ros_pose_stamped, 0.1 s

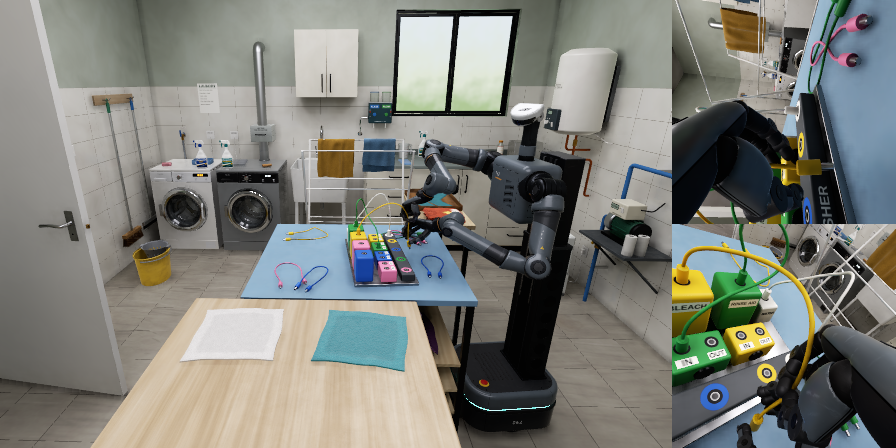R 541 2 158, 7 8 -99, 53 -85 -3, 0, tips 14 43 107, 24 47 108, 6 45 63, -14 43 57. L 535 3 80, 74 -3 -67, -19 95 -26, 27, tips 17 -26 123, 26 -69 124, 6 -71 124, -15 -69 121. Base. Camera 991 1590 736, -8 -94 -34, -100 8 0
right_pose: {position: {x: 0.5413, y: 0.0024, z: 0.1576}, orientation: {x: -0.960, y: -0.275, z: -0.046, w: 0.029}}
right_gripper: {position: 0.0000}
right_thumb: {thumb_x: 0.0141, thumb_y: 0.0433, thumb_z: 0.1066}
right_index: {index_x: 0.0239, index_y: 0.0471, index_z: 0.1081}
right_middle: {middle_x: 0.0056, middle_y: 0.0451, middle_z: 0.0632}
right_ring: {ring_x: -0.0136, ring_y: 0.0430, ring_z: 0.0566}
left_pose: {position: {x: 0.5347, y: 0.0035, z: 0.0797}, orientation: {x: -0.143, y: 0.903, z: -0.079, w: 0.398}}
left_gripper: {position: 0.0270}
left_thumb: {thumb_x: 0.0172, thumb_y: -0.0261, thumb_z: 0.1229}
left_index: {index_x: 0.0255, index_y: -0.0686, index_z: 0.1242}
left_middle: {middle_x: 0.0056, middle_y: -0.0707, middle_z: 0.1242}
left_ring: {ring_x: -0.0146, ring_y: -0.0694, ring_z: 0.1213}
base: {forward: 0.0000, left: 0.0000, turn_left: 0.000}

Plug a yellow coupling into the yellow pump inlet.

right_pose: {position: {x: 0.5414, y: 0.0026, z: 0.1575}, orientation: {x: -0.960, y: -0.275, z: -0.046, w: 0.028}}
right_thumb: {thumb_x: 0.0196, thumb_y: 0.0570, thumb_z: 0.0988}
right_index: {index_x: 0.0232, index_y: 0.0339, index_z: 0.0976}
right_middle: {middle_x: 0.0056, middle_y: 0.0451, middle_z: 0.0631}
right_ring: {ring_x: -0.0135, ring_y: 0.0431, ring_z: 0.0566}
left_pose: {position: {x: 0.5352, y: 0.0035, z: 0.0794}, orientation: {x: -0.143, y: 0.903, z: -0.079, w: 0.398}}
left_gripper: {position: 0.0182}
left_thumb: {thumb_x: 0.0172, thumb_y: -0.0351, thumb_z: 0.1209}
left_index: {index_x: 0.0245, index_y: -0.0627, index_z: 0.1233}
left_middle: {middle_x: 0.0056, middle_y: -0.0677, middle_z: 0.1232}
left_ring: {ring_x: -0.0150, ring_y: -0.0693, ring_z: 0.1213}
